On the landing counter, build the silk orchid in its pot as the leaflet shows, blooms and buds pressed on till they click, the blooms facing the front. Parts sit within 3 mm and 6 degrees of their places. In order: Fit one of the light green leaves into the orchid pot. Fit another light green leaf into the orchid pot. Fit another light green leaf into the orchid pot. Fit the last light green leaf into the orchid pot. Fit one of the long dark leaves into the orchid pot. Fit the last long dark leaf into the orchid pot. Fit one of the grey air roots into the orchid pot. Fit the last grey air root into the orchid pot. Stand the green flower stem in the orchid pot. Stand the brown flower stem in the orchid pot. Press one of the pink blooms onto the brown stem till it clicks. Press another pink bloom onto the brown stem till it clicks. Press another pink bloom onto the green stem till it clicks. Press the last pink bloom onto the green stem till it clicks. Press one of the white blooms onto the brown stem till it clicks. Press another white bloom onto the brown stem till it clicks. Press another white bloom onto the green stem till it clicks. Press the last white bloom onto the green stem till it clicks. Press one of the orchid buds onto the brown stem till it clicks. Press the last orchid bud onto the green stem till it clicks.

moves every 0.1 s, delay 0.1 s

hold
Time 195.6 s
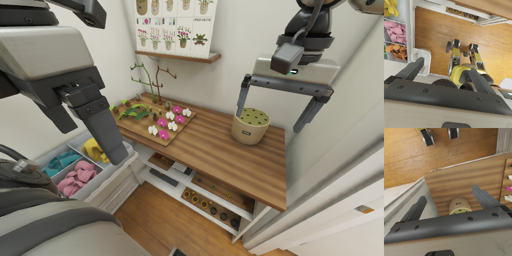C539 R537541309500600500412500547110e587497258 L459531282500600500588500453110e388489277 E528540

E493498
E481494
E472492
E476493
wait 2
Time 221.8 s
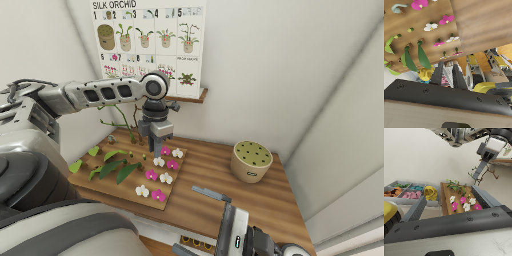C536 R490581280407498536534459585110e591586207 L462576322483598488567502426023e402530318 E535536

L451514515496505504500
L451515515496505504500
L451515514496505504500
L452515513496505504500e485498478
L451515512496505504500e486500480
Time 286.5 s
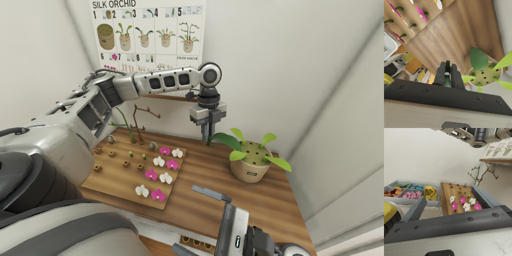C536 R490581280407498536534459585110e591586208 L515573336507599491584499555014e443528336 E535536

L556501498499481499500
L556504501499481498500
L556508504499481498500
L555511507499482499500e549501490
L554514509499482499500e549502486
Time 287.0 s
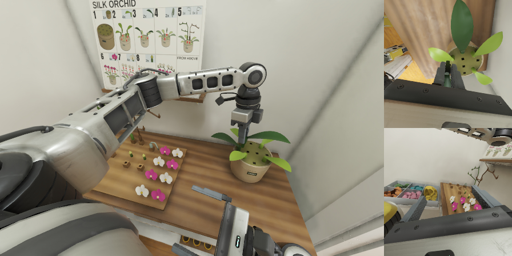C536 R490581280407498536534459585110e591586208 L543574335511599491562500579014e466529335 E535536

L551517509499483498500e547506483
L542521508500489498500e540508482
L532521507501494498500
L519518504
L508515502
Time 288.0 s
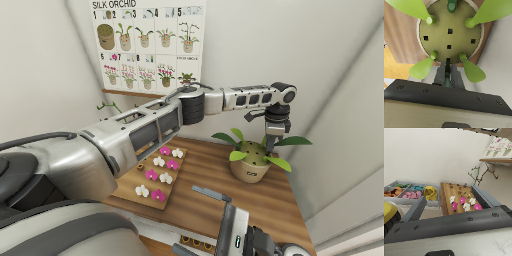C536 R490581280407498536534459585110e591586208 L570588340516599493540500592014e492533324 E535536

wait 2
L499502501
L499505501499501501500
L500507501
L501509500500500500500
L500512500
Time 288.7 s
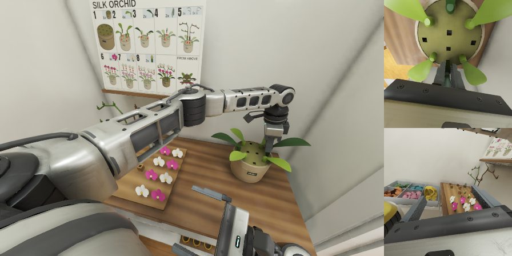C536 R490581280407498536534459585110e591586208 L570590340515599492541501591014e493534324 E535536

L499514500
L500512500
L500509500
L500505500
hold
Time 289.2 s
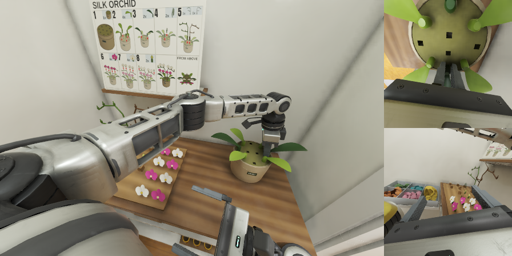C536 R490581280407498536534459585110e591586208 L570596340515599493541501591014e493538323 E535536

hold
L500501500500500500511
hold
hold
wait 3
L498491501
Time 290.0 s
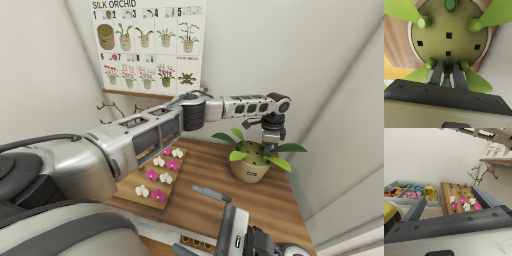C536 R490581280407498536534459585110e591586208 L570596340515599493541501591025e493538323 E535536

L496481502
L490475501500502501500
L483473499500505502500
L472472498501509503500
L462473496501511504500e468485517
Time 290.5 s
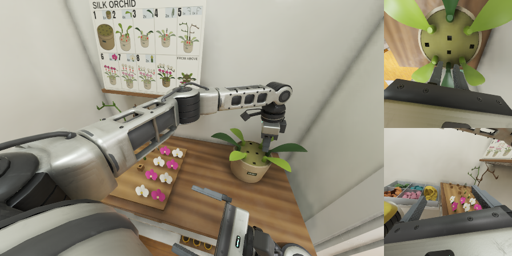C536 R490581280407498536534459585110e591586208 L566586340514599492544501590025e488533326 E535536

L456476495500512504500e464486516
L453479494500512504500e463488514
L452482495500512504500e460490511
L451484496500512505500
L450486496499512505500
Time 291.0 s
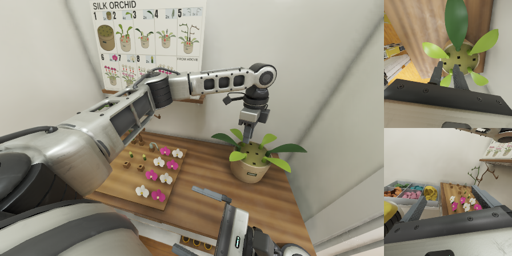C536 R490581280407498536534459585110e591586208 L540572337505600492564503577025e464525335 E535536

L449487497499513504500
L448490497499513505500
L448492496498512505500
L449493496498512504500
L450494496498512504500
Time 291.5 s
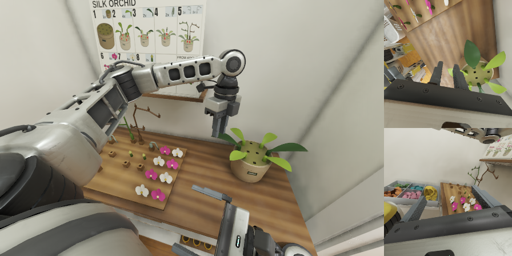C536 R490581280407498536534459585110e591586208 L515566335496600491578509562025e446524336 E535536

L456495496498510504500
L464496496499507503500e470497493
L475497497
L485498498
L493499500
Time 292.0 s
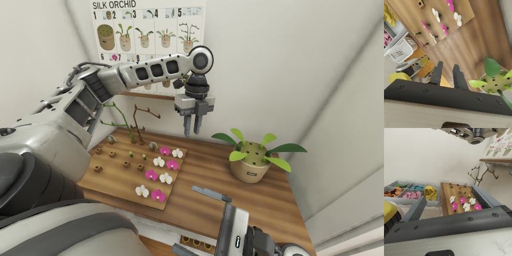C536 R490582280407498536534459585110e591586207 L493564333490599490586514549025e427525332 E535536

hold
L500500500
hold
B500500498
B500500491
B500500477
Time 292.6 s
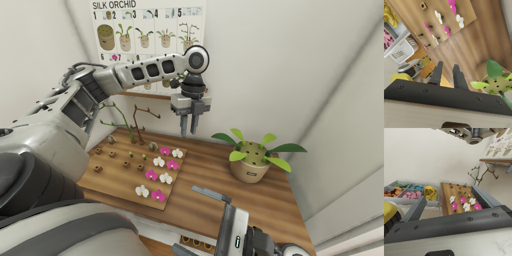C536 R490581280407498536534459585110e591586207 L491564333490599490586514549025e428525332 E535536

B500500461
L501500500500501500500 B500500447
B500500438
L501500500 B500500433
B500500433
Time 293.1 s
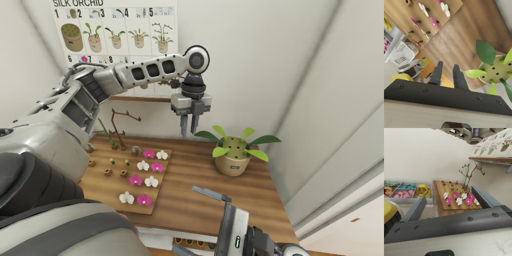C536 R490581280407498536534459585110e591586207 L492564333489599490586514548025e427525332 E535536

B500500437
R500500500 B500500445
B500500456
B500500471
L499500500 B500500487
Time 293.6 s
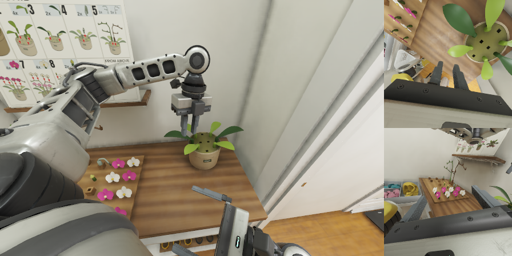C536 R490581280407498536534459585110e590586207 L492564333489599490586514548025e428525333 E535536

R499500500 L498500500
hold
hold
hold
E501500
E516500
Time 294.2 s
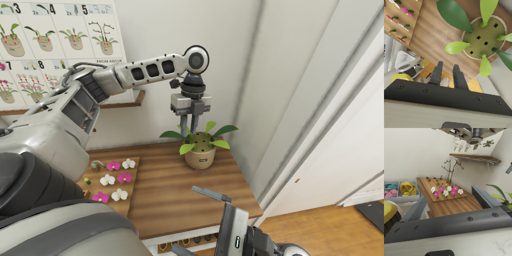C536 R490581280407498536534459585110e591586207 L491564333489599490586514548025e427525332 E535536

E544500
E573499
E589499
E582499
E556499
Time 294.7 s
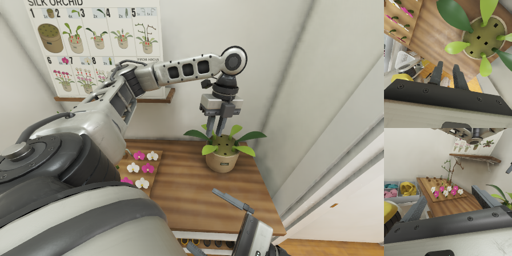C536 R503582280419498558554459574110e583586184 L518564331487599493596514525025e455525346 E550536

hold
hold
hold
hold
hold
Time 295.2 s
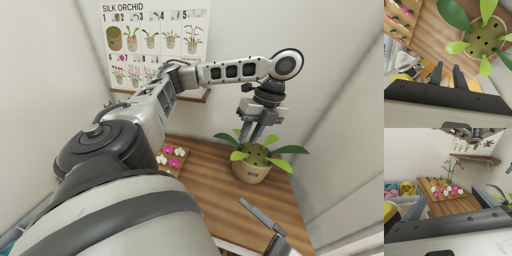C536 R513582277432498573567459562110e572586168 L537564324486599496599514506025e479525351 E561536

hold
L500501491500503500500
L500502481499506500500
L497506479499508500500
L491510483499510500500
L483516491498512499500
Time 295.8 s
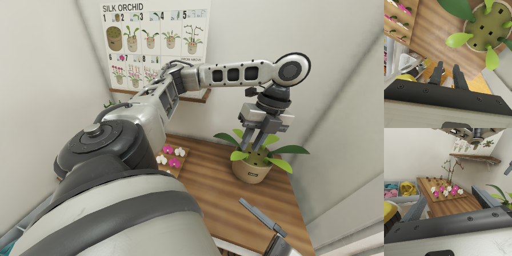C536 R513582277432498573567459562110e572586168 L536566317486599496599514496025e480525351 E561536

L476520499497514499500
L471523507497517499500
L468524511497518499500
L466523513498519500500
L465521514498519500500
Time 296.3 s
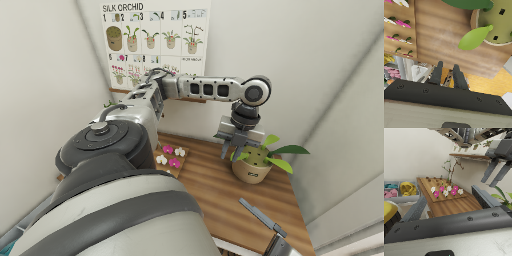C536 R513582277432498573567459562110e572586168 L520579320486599496592511463025e462531351 E561536

L465520513497519500500
L463519512498518501500
L463517511499518503500
L465514511499518506505
L466512511500517509500
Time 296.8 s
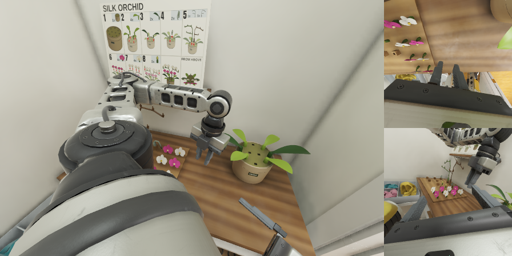C536 R513582277432498573567459562110e573586168 L502588326483598497576512436025e443531347 E561536

L467511511501516511500
L468510513500515511500
L468510514499515511500
L468510516499515512500
L470509518499515512500
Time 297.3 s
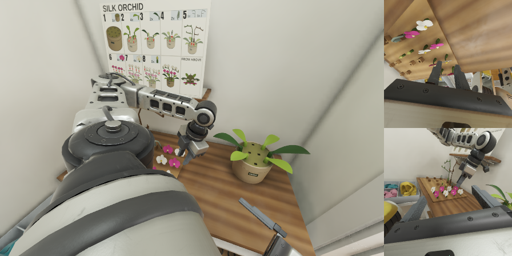C536 R513582277432498573567459562110e573586168 L482595333462592505547524415030e433530342 E561536

L472509521498514512500
L473508523497514512500
L475508525497514512500
L477508526496514512500
L479507527496513513500
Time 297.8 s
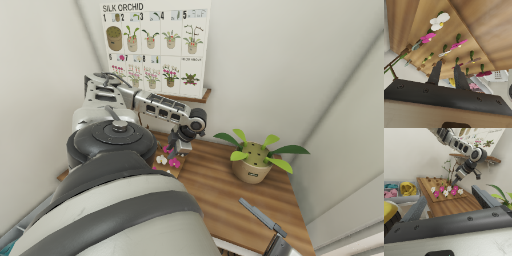C536 R513582277432498573567459562110e572586168 L469599345446583512520526406030e431529341 E561536

L480507528496513513500
L481507529495513513500
L482507530494513513500
L483508531493512513500
L483509531492512511500
